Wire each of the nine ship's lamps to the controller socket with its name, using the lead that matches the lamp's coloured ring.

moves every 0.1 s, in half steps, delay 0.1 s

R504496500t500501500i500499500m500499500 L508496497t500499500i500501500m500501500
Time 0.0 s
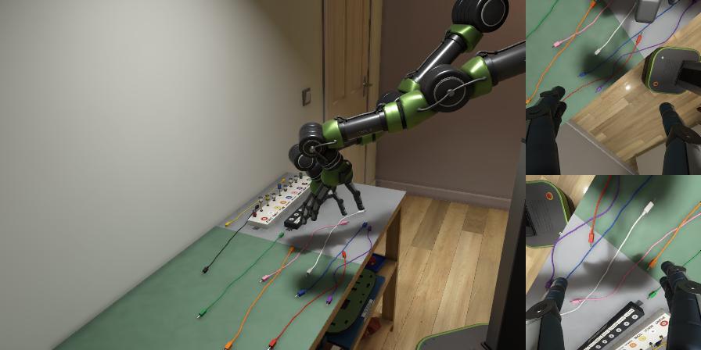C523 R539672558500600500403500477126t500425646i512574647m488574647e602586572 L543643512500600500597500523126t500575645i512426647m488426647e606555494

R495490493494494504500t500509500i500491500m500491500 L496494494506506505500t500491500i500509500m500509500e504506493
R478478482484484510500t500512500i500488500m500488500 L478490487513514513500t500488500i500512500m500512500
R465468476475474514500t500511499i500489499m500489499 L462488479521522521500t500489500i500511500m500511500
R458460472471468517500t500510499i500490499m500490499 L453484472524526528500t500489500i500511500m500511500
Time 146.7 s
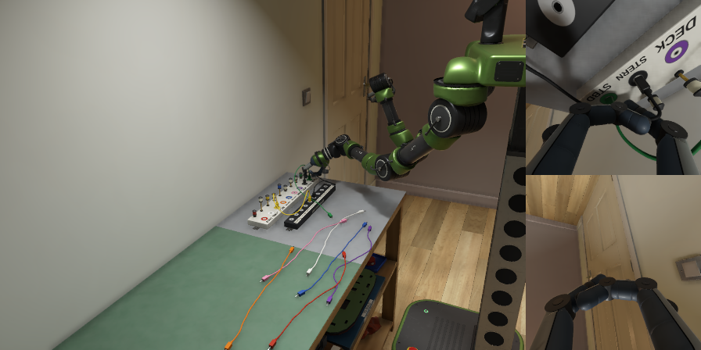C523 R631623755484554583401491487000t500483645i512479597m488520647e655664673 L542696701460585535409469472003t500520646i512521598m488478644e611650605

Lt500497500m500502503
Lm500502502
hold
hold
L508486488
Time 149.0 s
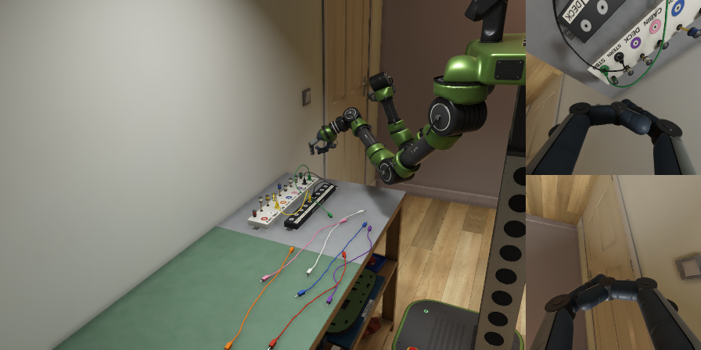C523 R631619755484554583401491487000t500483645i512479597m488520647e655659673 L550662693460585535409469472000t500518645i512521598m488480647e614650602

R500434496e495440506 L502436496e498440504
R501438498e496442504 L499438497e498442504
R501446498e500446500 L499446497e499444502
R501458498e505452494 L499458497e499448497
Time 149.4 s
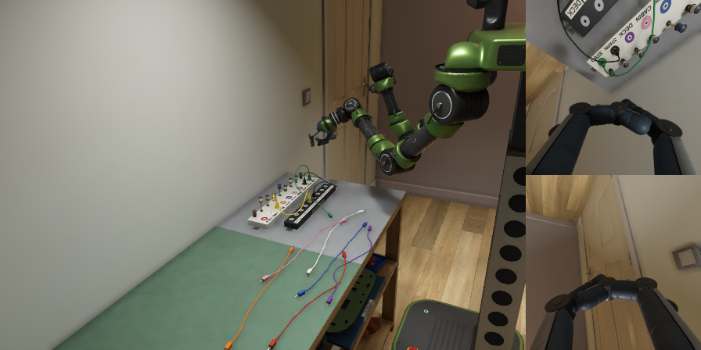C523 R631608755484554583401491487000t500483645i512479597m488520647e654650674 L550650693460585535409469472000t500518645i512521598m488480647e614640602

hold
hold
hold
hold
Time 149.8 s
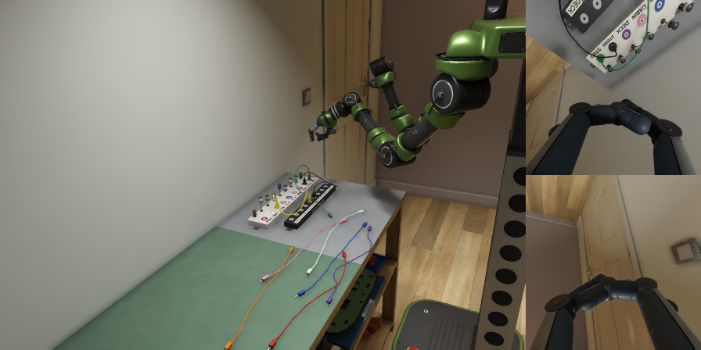C523 R631605755484554583401491487000t500483645i512479597m488520647e655646673 L550648693460585535409469472000t500518645i512521598m488480647e614636602

L500506469487502491500
L499516439474504485500
L499524412464506478500
L498530401459508475500
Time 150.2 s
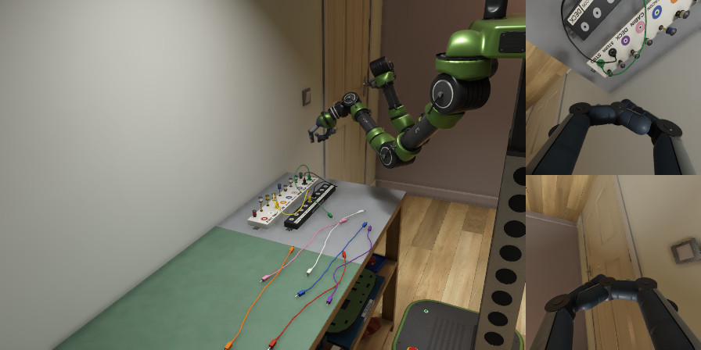C523 R631605755484554583401491487000t500483645i512479597m488520647e655646673 L550650686467591526407473476000t500518645i512521598m488480647e613637600

L496532395457508474500
L497534394457508474500
L497534394457508474500
L498536392457508474500
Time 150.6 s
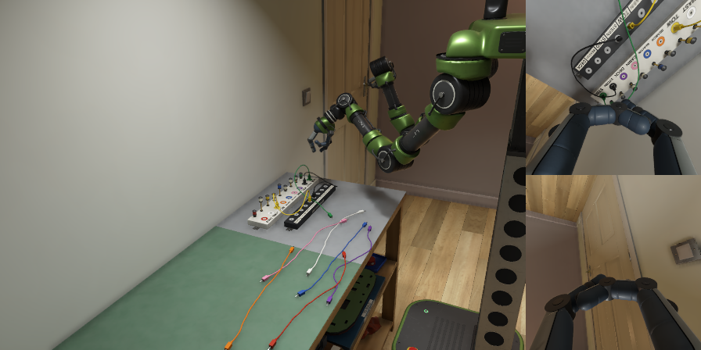C523 R631605755484554583401491487000t500483645i512479597m488520647e655646673 L549655670480598507403481485000t500518645i512521598m488480647e610640596

L497534394457508474500
L497538394457508474500
L497546398457508474500
L498558405457508474500
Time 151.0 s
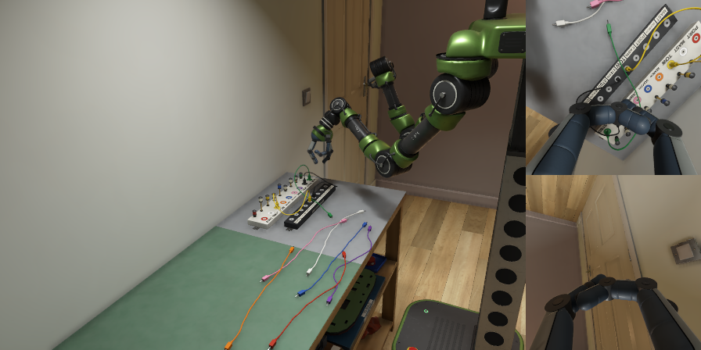C523 R631605755484554583401491487000t500483645i512479597m488520647e655646673 L549662653494599484401493493000t500518645i512521598m488480647e607642592

L496570413458506477500
L498580423458506477500
L498584432459508475500
L500582442457508474500
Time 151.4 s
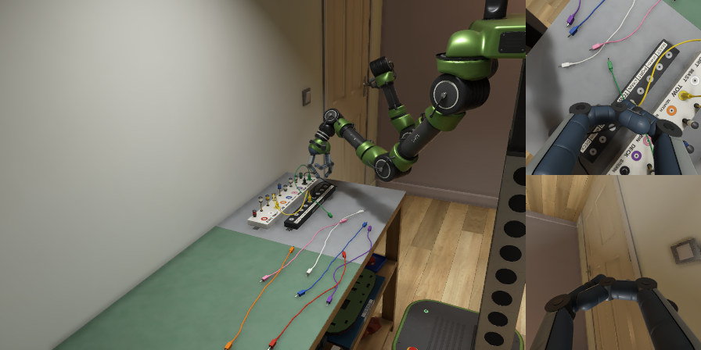C523 R631605755484554583401491487000t500483645i512479597m488520647e655646673 L549673639506592461400506497000t500518645i512521598m488480647e606644589

L501574453459508475500
L501566467459508475500
L502556479461508476500
L503544486462506477500
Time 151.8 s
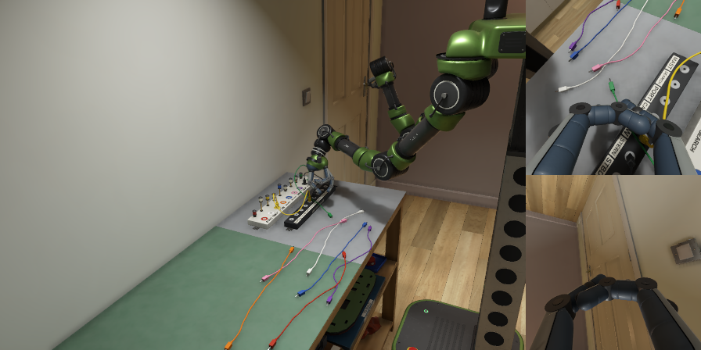C523 R631605755484554583401491487000t500483645i512479597m488520647e655646673 L549685631517578439402520499000t500518645i512521598m488480647e602640592

L504526491474504485500
L504512493
L502502496496502498500
hold
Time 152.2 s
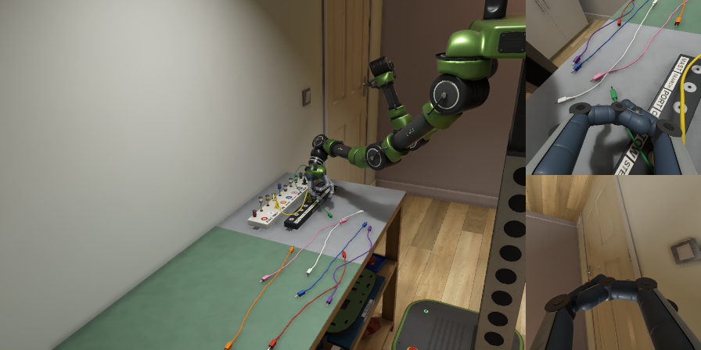C523 R631605755484554583401491487000t500483645i512479597m488520647e655646673 L550690630521567428404528497000t500518645i512521598m488480647e600635597

hold
hold
L509514473500496500500
L516530450500494500500
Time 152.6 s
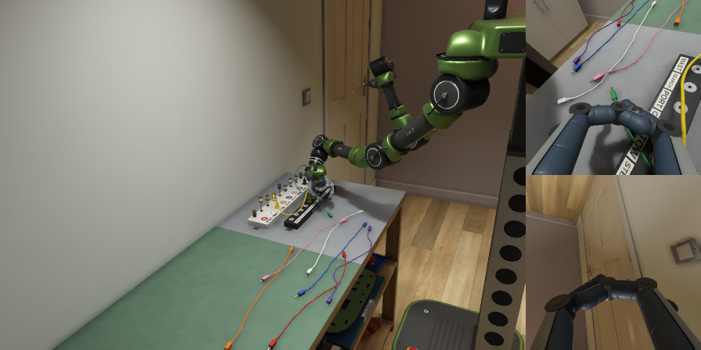C523 R631605755484554583401491487000t500483645i512479597m488520647e655646673 L550690630521567428404528498000t500518645i512521598m488480647e600635597

L519550440500490500500
L517560448500490500500
L511556465500490500500
L505544480500490500500
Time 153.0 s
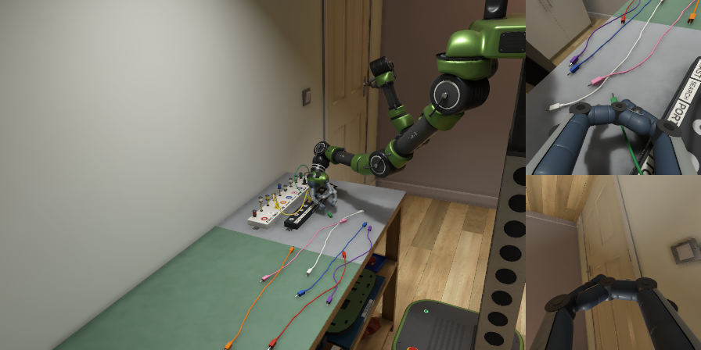C523 R631605755484553583401491487000t500483645i512479597m488520647e655646673 L552698622525566429404528493000t500518645i512521598m488480647e602641590

L503532490
L502522496
hold
hold
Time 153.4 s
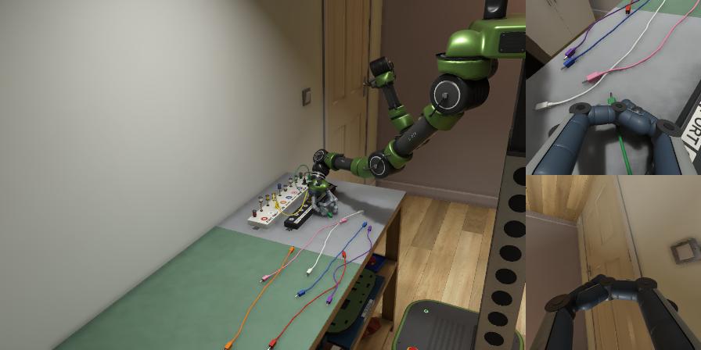C523 R631605755484554583401491487000t500483645i512479597m488520647e655646673 L553703620527566430405528489000t500517645i512521598m488480647e601640591

L504506497t500501501
Lt500501502
Lt500502502
Lt500504502
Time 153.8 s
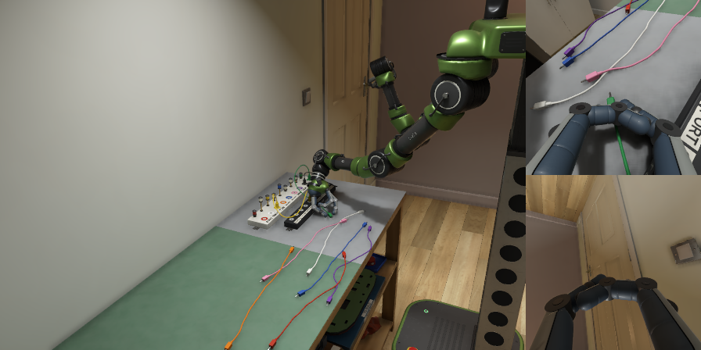C523 R631605755484554583401491487000t500483645i512479597m488520647e655646673 L552703620527566430404527489000t500516645i512521598m488480647e601640591

Lt500505502
Lt500506502
Lt500503501m500509500
Lt500495500m500517494
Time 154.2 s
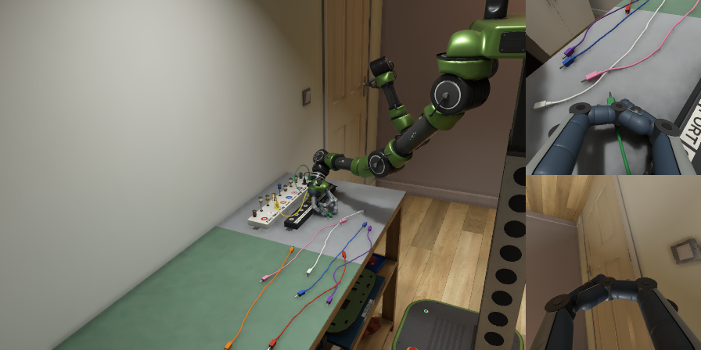C523 R631605755484554583401491487000t500483645i512479597m488520647e655646673 L552703620527566430404527489000t500517646i512521598m488482647e601640591

Lt500481495m500518493
Lm500515493
Lt500485495m500517492
Lm500518491
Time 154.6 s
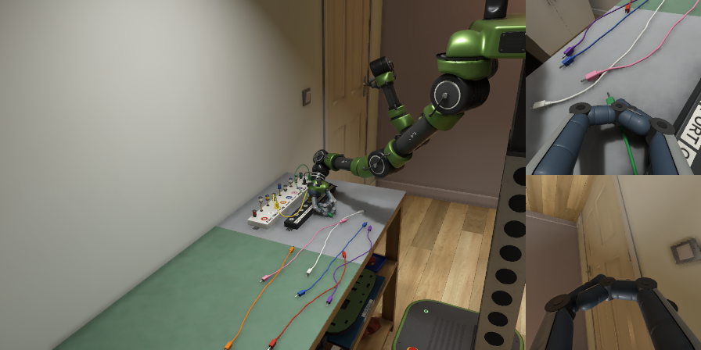C523 R631605755484554583401491487000t500483645i512479597m488520647e655646673 L552704620527566430404528489000t500510646i512521598m488490644e601640591

hold
hold
hold
hold
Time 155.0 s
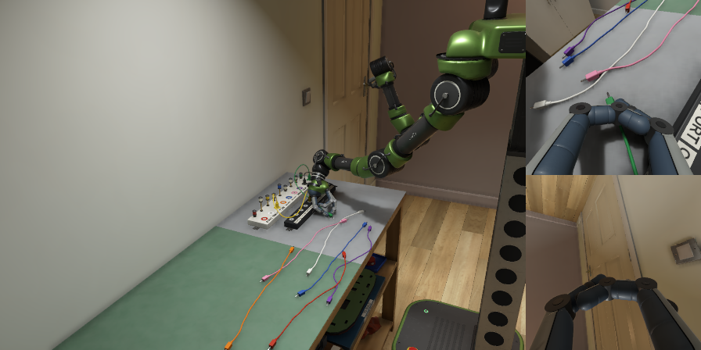C523 R631605755484554583401491487000t500483645i512479597m488520647e655646673 L552704620527566430405528489000t500510646i512521598m488490644e601640591

hold
L504484496
L504464497502500501500
L502442501509502504500
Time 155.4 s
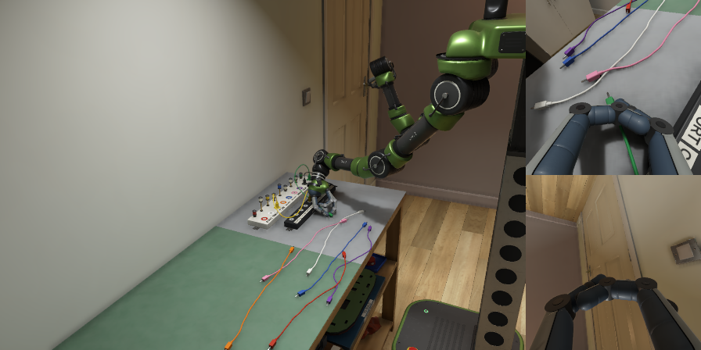C523 R631605755484554583401491487000t500483645i512479597m488520647e655646673 L553702620527567430405528489000t500510646i512521598m488490644e602641590

L499430506519504507500
L500422513530504513500
L498416521538506514500
L497414528543506517500
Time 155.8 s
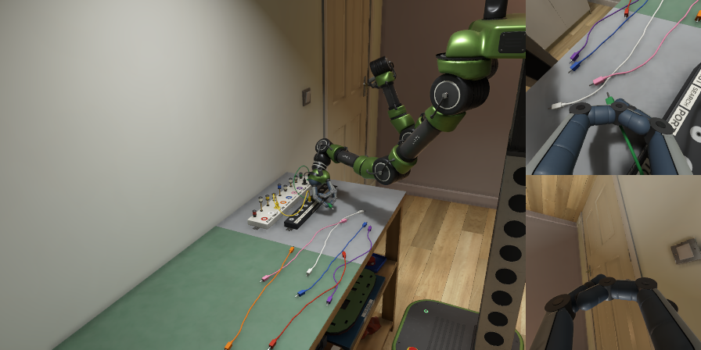C523 R631605755484554583401491487000t500483645i512479597m488520647e655646673 L552690623521577440403523495000t500510646i512521598m488490644e606646585

L498412530543506517500
L498412530545506518500
L499414533545506518500
L496422540545508518500
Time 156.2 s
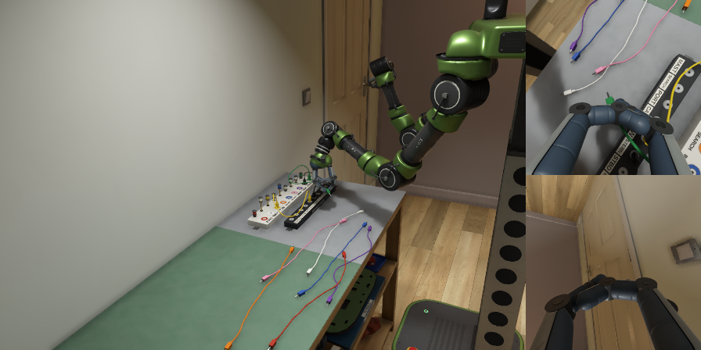C523 R631605755484554583401491487000t500483645i512479597m488520647e655646673 L552676629511592461401513504000t500510646i512521598m488490644e608649581

L496432549545508518500
L492454561545506518500
L491474572545506518500
L491490581545506518500
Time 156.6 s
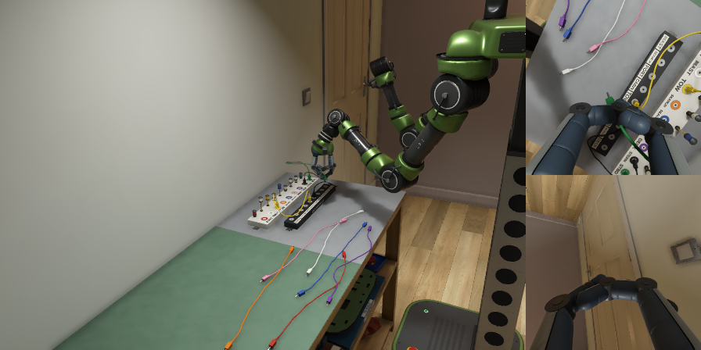C523 R631605755484554583401491487000t500483645i512479597m488520647e655646673 L550668639500599485400501509000t500510646i512521598m488490644e610650580

L489496584547506519500
L490506582547506519500
L491518576546508521500
L494544557546508521500
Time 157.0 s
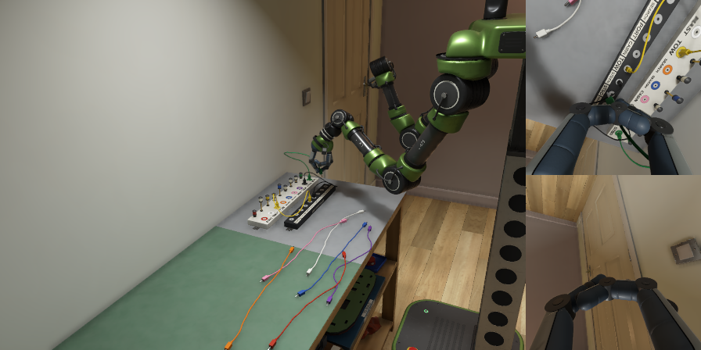C523 R631605755484554583401491487000t500483645i512479597m488520647e655646673 L548668654489599511401488512000t500510646i512521598m488490644e612652578

L496564538547508519500
L499578515547506519500
L501578503547506519500
L503574495547506519500
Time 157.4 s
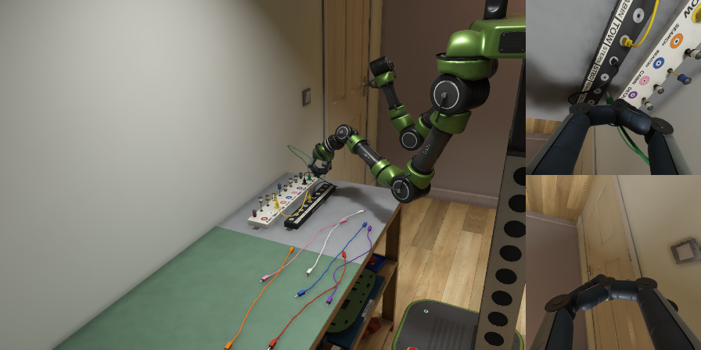C523 R631605755484554583401491487000t500483645i512479597m488520647e655646673 L547679660479591536404474511000t500510646i512521598m488490644e619657567

L504566493545508518500
L504558493533506514500
L504550496521504508500
L502534496
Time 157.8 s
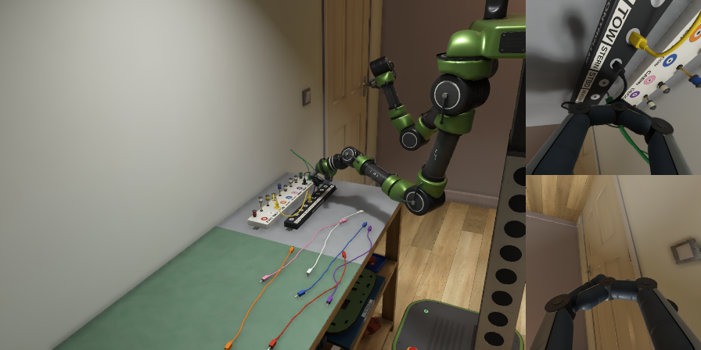C523 R631605755484554583401491487000t500483645i512479597m488520647e655646673 L547689659474580554407465508000t500510646i512521598m488490644e625661556

hold
hold
R502498496 L502500496
hold
